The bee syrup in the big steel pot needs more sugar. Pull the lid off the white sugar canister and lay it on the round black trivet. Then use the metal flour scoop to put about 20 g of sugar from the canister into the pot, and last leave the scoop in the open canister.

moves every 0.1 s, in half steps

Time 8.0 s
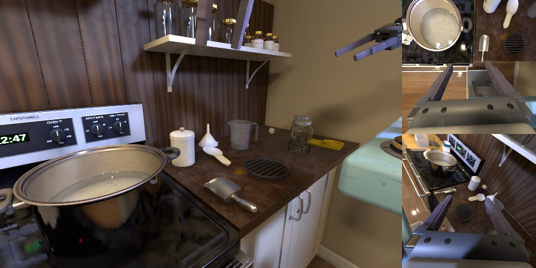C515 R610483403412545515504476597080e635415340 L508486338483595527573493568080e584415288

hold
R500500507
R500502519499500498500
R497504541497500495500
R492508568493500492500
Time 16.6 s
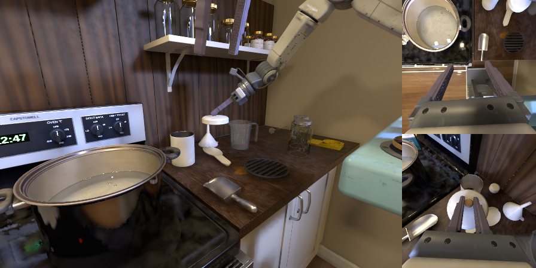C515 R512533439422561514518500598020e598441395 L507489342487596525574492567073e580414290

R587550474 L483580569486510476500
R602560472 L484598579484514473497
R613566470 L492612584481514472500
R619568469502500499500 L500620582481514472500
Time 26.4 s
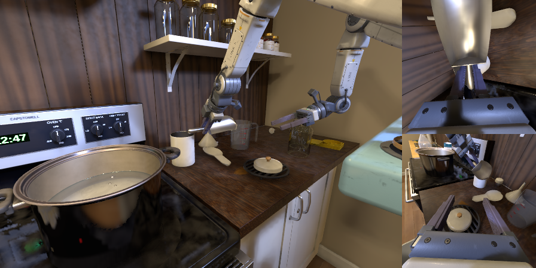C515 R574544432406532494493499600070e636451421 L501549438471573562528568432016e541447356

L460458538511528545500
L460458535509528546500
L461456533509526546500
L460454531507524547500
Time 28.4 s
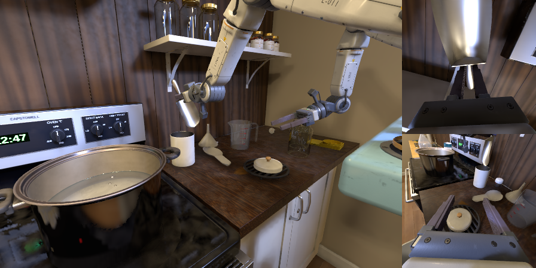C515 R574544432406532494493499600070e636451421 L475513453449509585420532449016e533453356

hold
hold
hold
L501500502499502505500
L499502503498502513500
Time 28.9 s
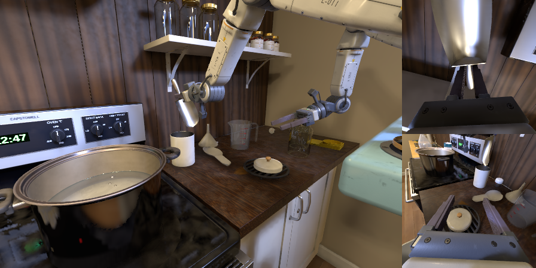C515 R574544432406532494493499600070e636451421 L475513454449508585419530449016e533453356

L498504504496502524500
L496508505493502535500
L495514508491502540500
L495522508492502542500
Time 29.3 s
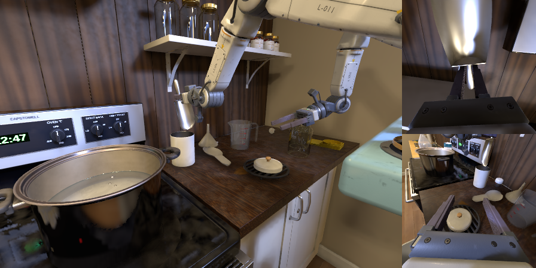C515 R574544432406532494493499600070e636451421 L474514454449503586415513449016e532457358

L495544508494500534500
L497562507499500526500
L496584505501500518500
L498598504504500511500
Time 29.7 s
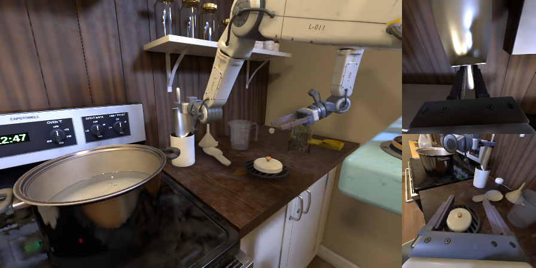C515 R574544432406532494493499600070e636451421 L474522456449497586414501449016e530467362

L498604504
L498602504504500502500
L498594504
L498586504
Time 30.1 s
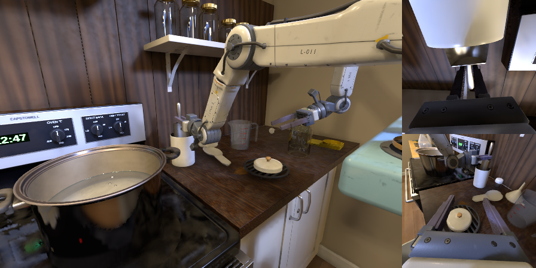C515 R574544432406532494493499600070e636451421 L473540456449494586414500449016e527482366

L498574504496500498500
L498560504492500495500
L498546504485500490500
L499536503475500485500
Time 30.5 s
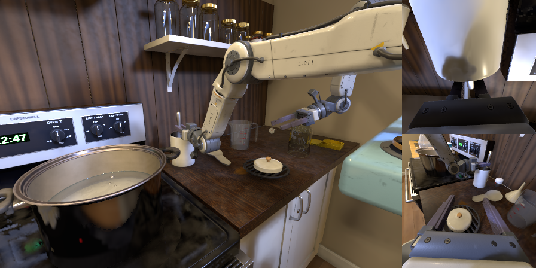C515 R574544432406532494493499600070e636451421 L473549457449497586414500449016e527490366

L500528500467500480500
L502522496464500479500
L505518492468500482500
L505514492475500485500
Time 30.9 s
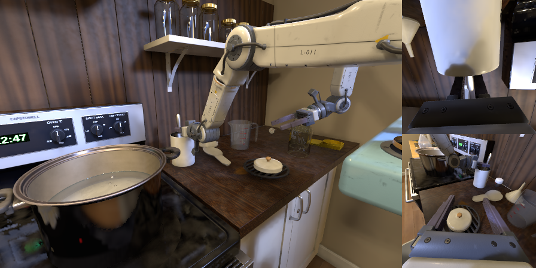C515 R574544431406532494493499600070e636451421 L473552457450518585414500449016e527483366

L503512493482500490500
L499508498486500492500
L496504505485500490500
L493498511481500488500
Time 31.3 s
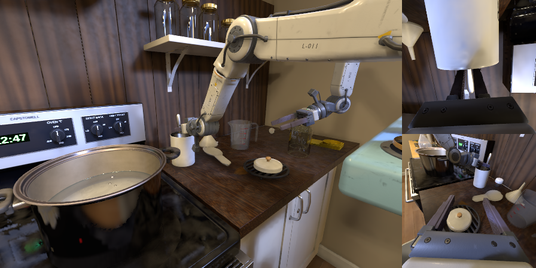C515 R574544432406532494493499600070e636451421 L473552457451527583414500449016e528479365

L490488518476500487500
L489476521472500484500
L487464524471500482500
L487456524471500482500
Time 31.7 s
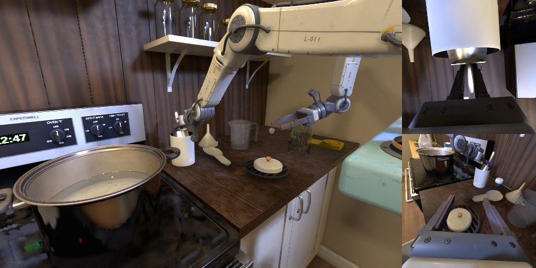C515 R574544431406532494493499600070e636451421 L471549460454543578414500449016e528474364

L485448525475500485500
L485446525478500487500
L485440525482500490500
L485438525486500492500
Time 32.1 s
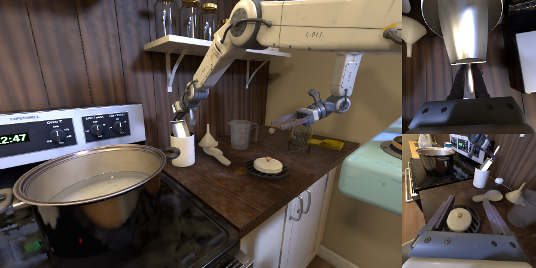C515 R574544432406532494493499600070e636451421 L468541465457555572414500449016e529471363

L485436525489500493500
L487436524490500494500
L487436522491500493500
L490438518492500495500
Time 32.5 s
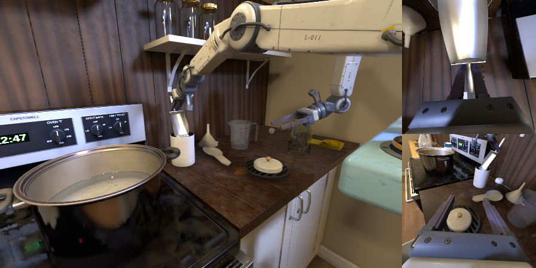C515 R574544432406532494493499600070e636451421 L466531468459560568414500449016e529473364

L493448511
L495460508496500498500
hold
hold
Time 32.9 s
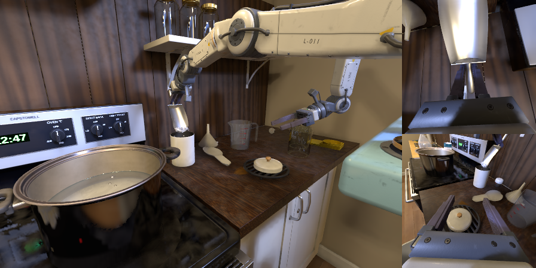C515 R574544432406532494493499600070e636451421 L465525470460562567414500449016e528475364

L500496500
hold
hold
hold
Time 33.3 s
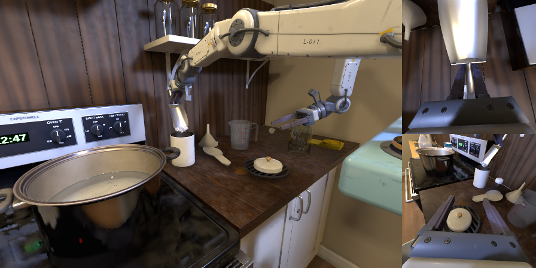C515 R574544432406532494493499600070e636451421 L465525470460562567414500449016e528476364

hold
hold
hold
hold
hold
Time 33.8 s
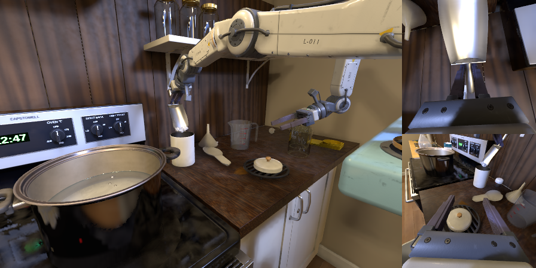C515 R574544432406532494493499600070e636451421 L465525470460562567414500449016e528476364

hold
L502498496495502499500
L504494491492502498500
L505490481486502497500
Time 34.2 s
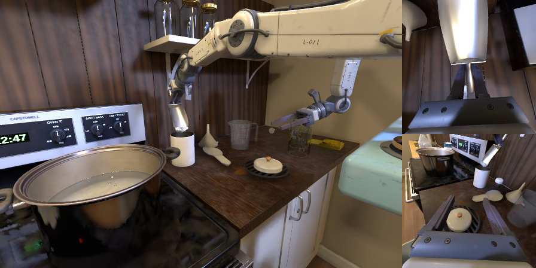C515 R574544432406532494493499600070e636451421 L466525469461564566414499449016e528476364

L502486468481502495500
L494484450474502492500
L483484433471500490500
L471484417471496487500
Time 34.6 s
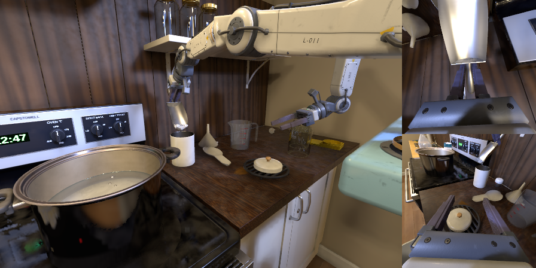C515 R574544432406532494493499600070e636451421 L465523463464573558413496450016e527475363

L460486403473492486500
L453484393476488487500
L447484387478486487500
L444482382481484488500
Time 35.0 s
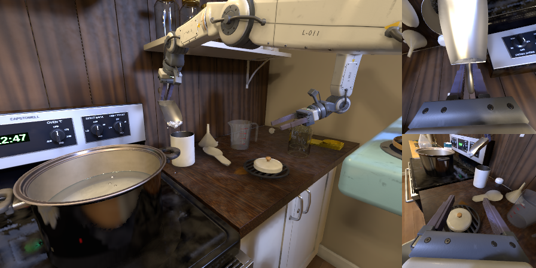C515 R574544432406532494493499600070e636451421 L458520447467582546416496446016e523470359

L439480378485482490500
L437480375490480494500
L438480369493478497500
L437482367496478498500
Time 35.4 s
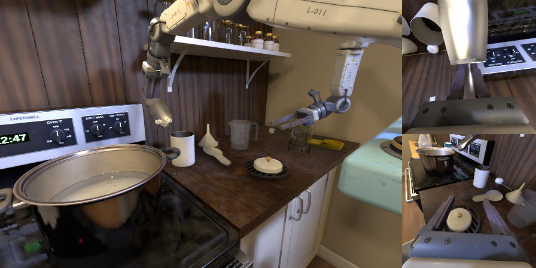C515 R574544432406532494493500600070e636451421 L448517428466586537421495438016e520459350

L434484370499476498500
L427488374503476501500
L418490379504474502500
L412490380506474506500
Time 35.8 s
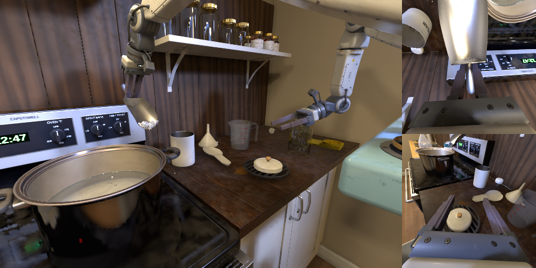C515 R574544432406532494493500600070e636451421 L437515408461586533430496429016e517450340

L410488384507472508500
L414488384509472511500
L421486384511472514500
L435484383515474521500
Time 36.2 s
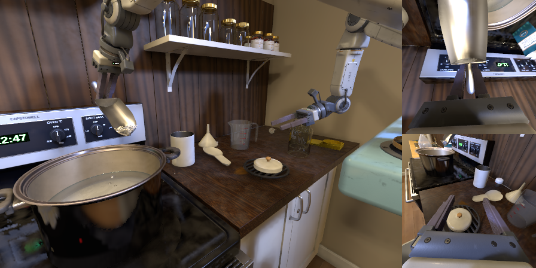C515 R574544432406532494493500600070e636451421 L423514390452582531442496419016e514446331

L450480381518474526500
L470476380521474532500
L488474382523476535500
L506476396524480537500
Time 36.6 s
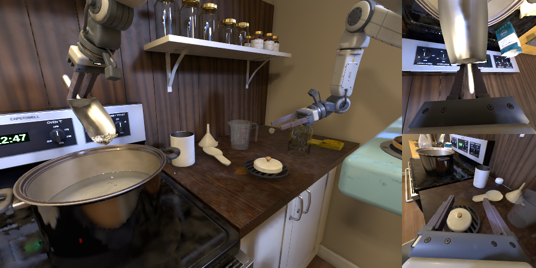C515 R574544432406532494493499600070e636451421 L417511372436570531454497411016e518437321

L519478412523484538500
L533482431522490541500
L540484446520492542500
L547488458519496544500
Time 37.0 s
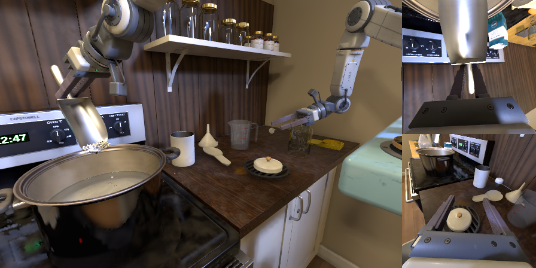C515 R574544432406532494493499600070e636451421 L421508359421550534460500408016e524430315

L553490468519498544500
L556492473518500545500
L556494476518500545500
L557498478518500545500
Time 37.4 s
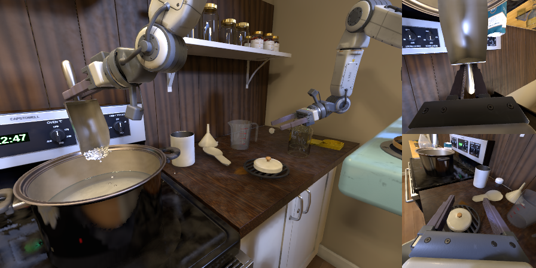C515 R574544431406532494493499600070e636451421 L429507355411527537461499408016e524430315

L557500478519500544500
L557500478521500546500
L556500476520500546500
L556502476519500544500
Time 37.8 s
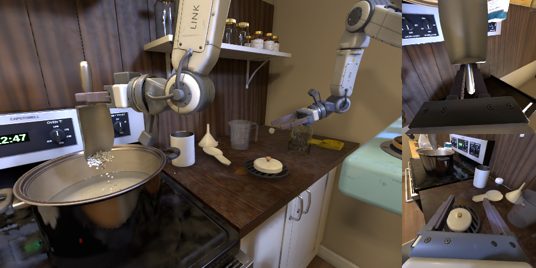C515 R574544432406532494493499600070e636451421 L438507351408501539461500408016e516437318

L552502478516500539500
L544500481512500532500
L536500486510500524500
hold
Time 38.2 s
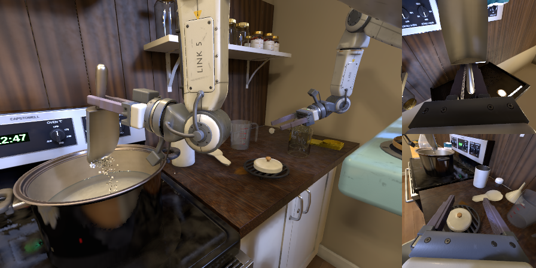C515 R574544432406532494493499600070e636451421 L445508348409481538461499408016e508447322

hold
hold
L502498499
hold
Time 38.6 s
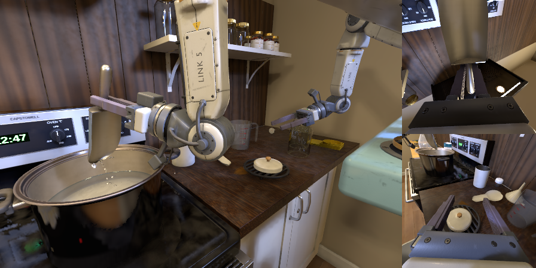C515 R574544432406532494493499600070e636451421 L446508348410478538461500408016e507449322

hold
hold
hold
hold
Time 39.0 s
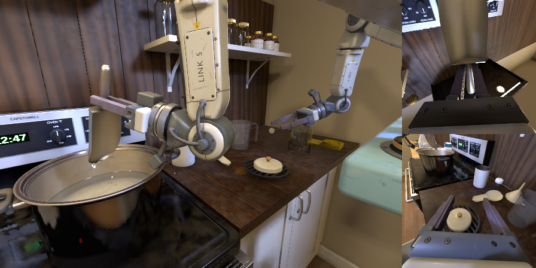C515 R574544432406532494493499600070e636451421 L447508348410478538461500408016e507449322

hold
hold
hold
hold
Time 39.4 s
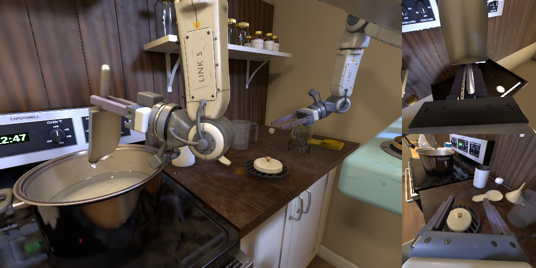C515 R574544432406532494493499600070e636451421 L447508348410478538461500408016e507449322

hold
hold
hold
hold
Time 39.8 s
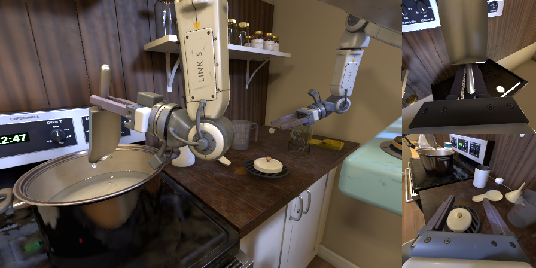C515 R574544432406532494493499600070e636451421 L446508348410478538461500408016e507449322

hold
hold
hold
hold
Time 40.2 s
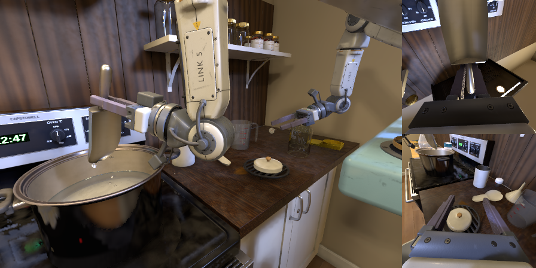C515 R574544432406532494493499600070e636451421 L447508348410478538461500408016e507449322

hold
hold
hold
hold
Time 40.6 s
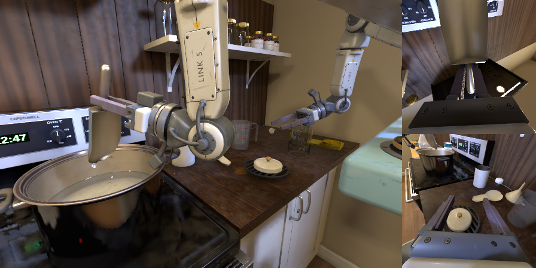C515 R574544432406532494493499600070e636451421 L447508348410478538461500408016e507449322

hold
hold
hold
hold
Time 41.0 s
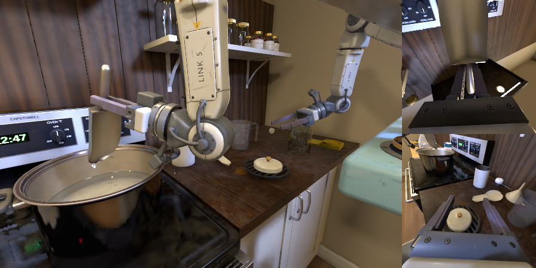C515 R574544432406532494493499600070e636451421 L447508348410478538461500408016e507449322

hold
hold
hold
hold
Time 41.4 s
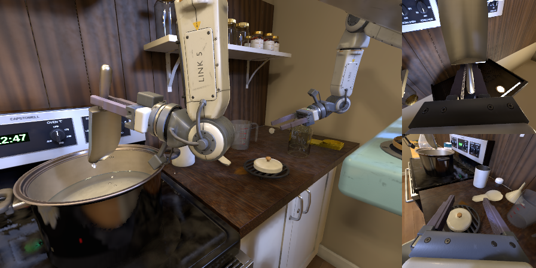C515 R574544432406532494493499600070e636451421 L447508348410478538461500408016e507449322

hold
hold
hold
hold
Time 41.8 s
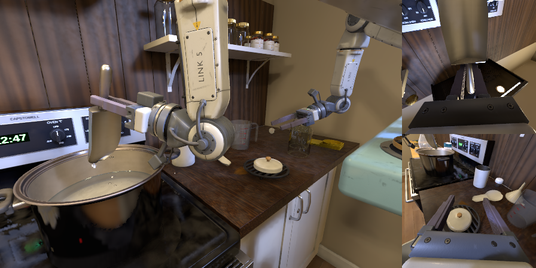C515 R574544432406532494493499600070e636451421 L447508348410478538461500408016e507449322

hold
hold
hold
hold
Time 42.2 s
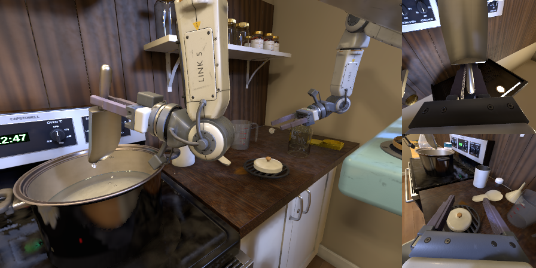C515 R574544432406532494493499600070e636451421 L447508348410478538461500408016e507449322

hold
hold
hold
hold
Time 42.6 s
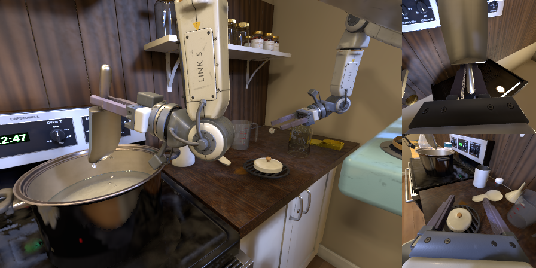C515 R574544432406532494493499600070e636451421 L447508348410478538461500408016e507449322

hold
hold
hold
hold
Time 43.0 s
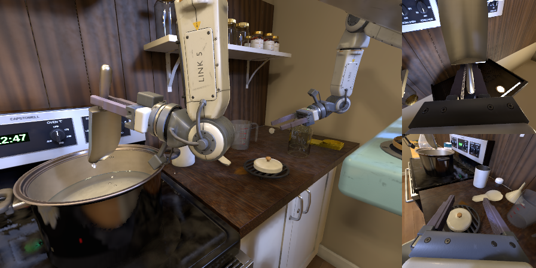C515 R574544432406532494493499600070e636451421 L447508348410478538461500408016e507449322

hold
hold
hold
hold
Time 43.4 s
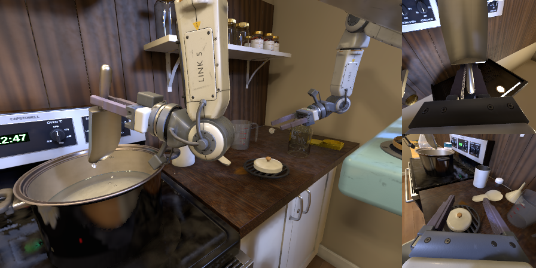C515 R574544432406532494493499600070e636451421 L447508348410478538461500408016e507449322

hold
hold
hold
hold
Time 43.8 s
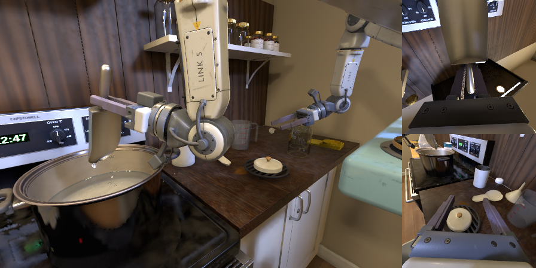C515 R574544432406532494493499600070e636451421 L447508348410478538461500408016e507449322

hold
hold
hold
hold
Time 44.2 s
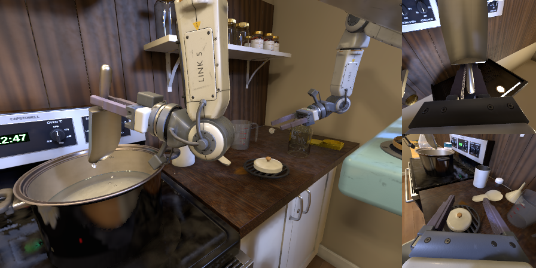C515 R574544432406532494493499600070e636451421 L447508348410478538461500408016e507449322

hold
hold
hold
hold
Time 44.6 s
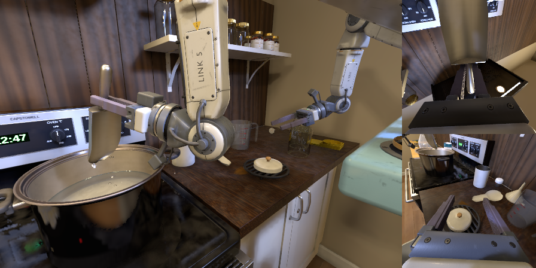C515 R574544432406532494493499600070e636451421 L447508348410478538461500408016e507449322

hold
hold
hold
hold
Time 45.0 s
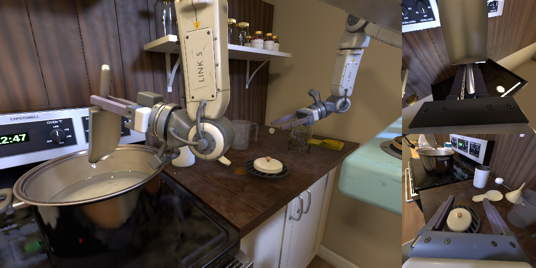C515 R574544432406532494493499600070e636451421 L447508348410478538461500408016e507449322

hold
hold
hold
hold
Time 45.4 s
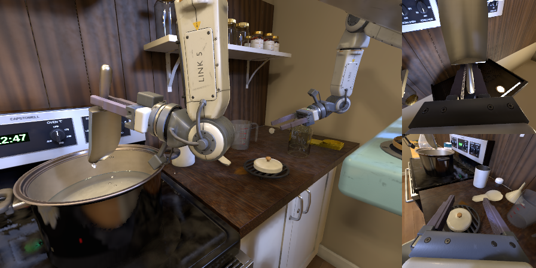C515 R574544432406532494493499600070e636451421 L447508348410478538461500408016e507449322

hold
hold
hold
hold
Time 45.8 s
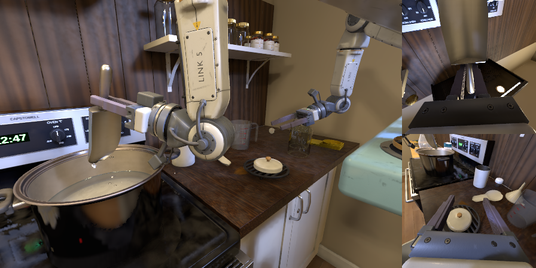C515 R574544432406532494493499600070e636451421 L447508348410478538461500408016e507449322

hold
hold
hold
hold
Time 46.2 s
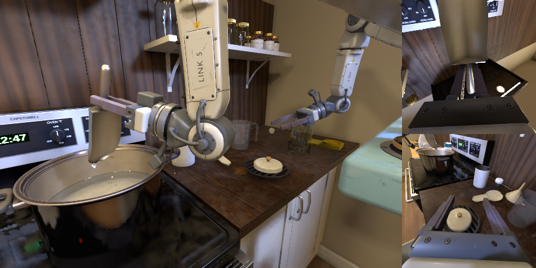C515 R574544432406532494493499600070e636451421 L447508348410478538461500408016e507449322

hold
hold
hold
hold
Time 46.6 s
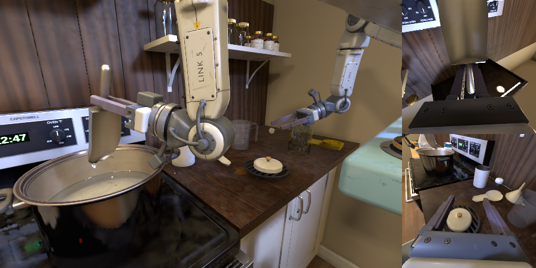C515 R574544432406532494493499600070e636451421 L447508348410478538461500408016e507449322

hold
hold
hold
hold
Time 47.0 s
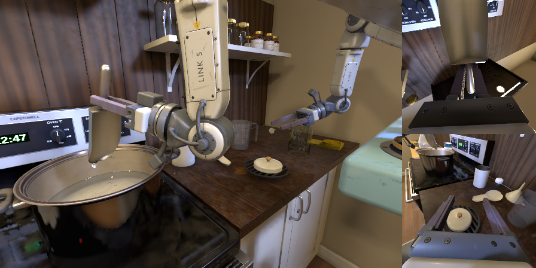C515 R574544432406532494493499600070e636451421 L447508348410478538461500408016e507449322

hold
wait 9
L492496502498500497500
L481494507497500490500
L466484513493500481500
